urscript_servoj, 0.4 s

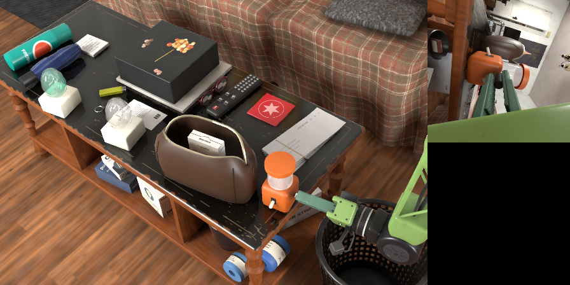R joints -1 68 105 -3 -83 61, 1062 23 68, 100 6 0, -2 49 87, 16. Torso joints 377. Camera 717 704 1074, 44 -53 -73, -83 -56 -9
servoj([-0.0123, 1.1914, 1.8262, -0.0459, -1.4426, 1.0646])
rq_move(217)
set_torso([0.377])

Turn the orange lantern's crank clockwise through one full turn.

servoj([0.0111, 1.1853, 1.8279, -0.0727, -1.4459, 1.6995])
rq_move(221)
